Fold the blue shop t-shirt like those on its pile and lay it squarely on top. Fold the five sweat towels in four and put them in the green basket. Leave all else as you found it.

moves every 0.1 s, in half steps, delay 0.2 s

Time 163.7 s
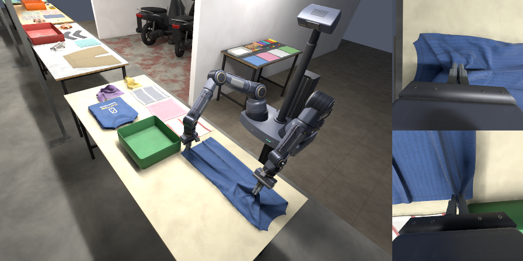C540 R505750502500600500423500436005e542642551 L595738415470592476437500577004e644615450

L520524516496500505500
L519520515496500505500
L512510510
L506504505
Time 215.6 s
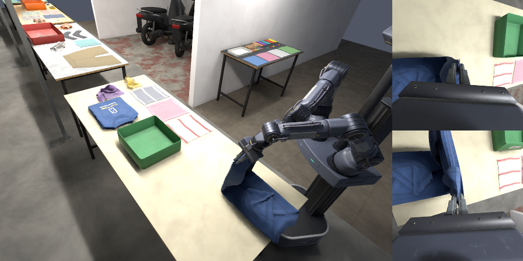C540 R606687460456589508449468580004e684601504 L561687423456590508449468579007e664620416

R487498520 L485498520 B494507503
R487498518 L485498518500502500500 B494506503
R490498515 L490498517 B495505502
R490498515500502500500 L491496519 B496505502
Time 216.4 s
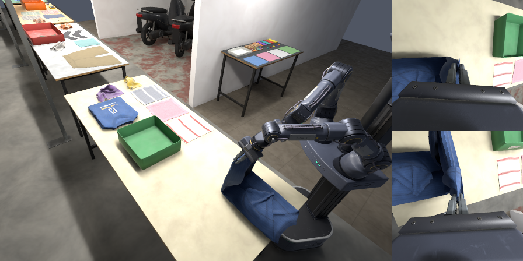C540 R606687460456589508449468580004e686601502 L561687424456589508449467579007e665626416

L497500508500502500500 B498502501
R499500506
L501496504
hold
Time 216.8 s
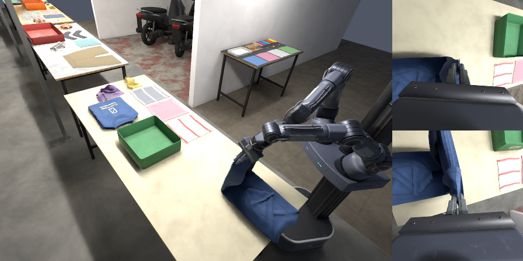C540 R606687460456589508449468580004e687601501 L561687423456589508449468579007e665627416

hold
R502498500
hold
hold
hold
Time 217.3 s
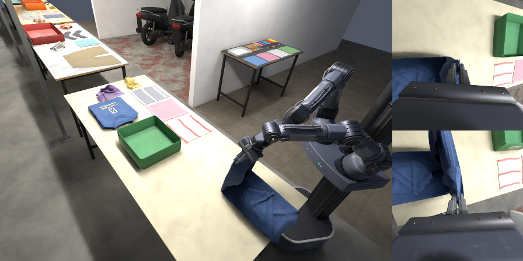C540 R606688460456589508449468580004e687601501 L561687423456589508449468580007e665628416

hold
R509510491502500502500 L511510492502500502500
R517524482504502503500 L519524483504502503500
R522530475505502505500 L524530473506502503500
R524532473505502505500 L524532473505502505500
R526536472505502505500 L525534471505502505500
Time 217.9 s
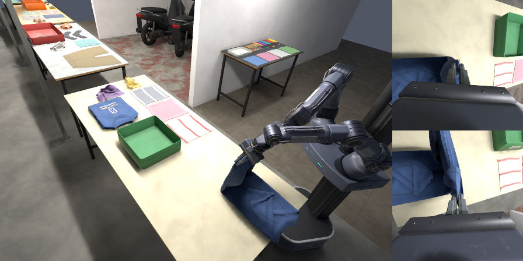C540 R607690458455589509449466579004e687602498 L562690422455589510450466580007e667626413

R527538470505504505500 L526538472505502505500
R527538468505504505500 L527540470505502505500
R527540468505502505500 L529540468505502505500
R529542468507502505500 L531540466505504505500
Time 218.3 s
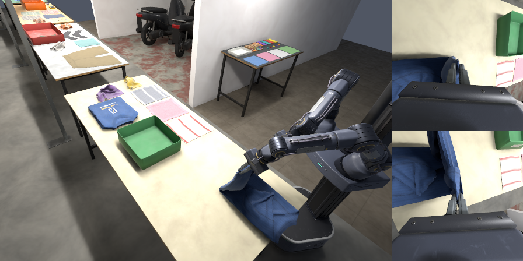C540 R612698452452587513452461579004e690605489 L567698415453587514452461579007e671624406

R529542466507502505500 L531542466507504505500
R529540468505502505500 L529540466507502505500
R529542468505502505500 L529542468505502505500
R527540470505502505500 L526538472505502505500
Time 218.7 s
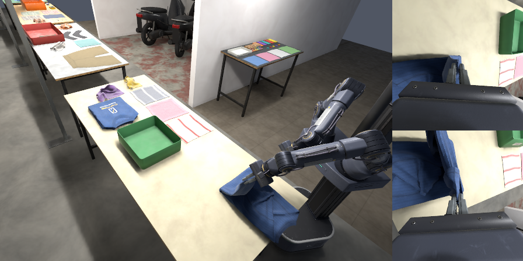C540 R618706445450584518455456578004e694611478 L573706409450585518455457578007e674625396

R527538470505504505500 L528538472505502505500
R526536472505502505500 L526536472505502505500
R524534473505502505500 L526536474505502505500
R522532475504502503500 L522532477505502505500
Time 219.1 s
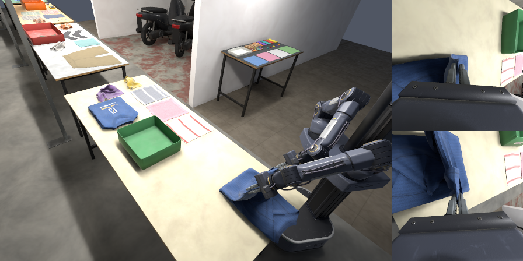C540 R624716437447581523458451577004e698619468 L579716401447582523458451577007e678628387

R519528479504502503500 L519526481504502503500
R512516490 L512514490502502502500
hold
hold
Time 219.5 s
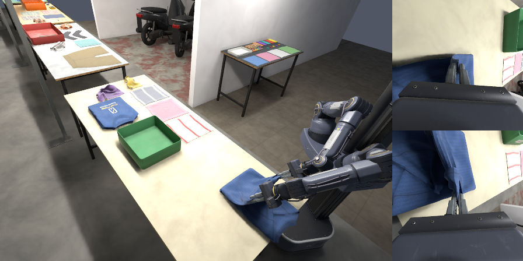C540 R628723432445579527461447575004e701627462 L584723395445579527461447575007e681633379

L502496502
hold
hold
L501498504 B500501500
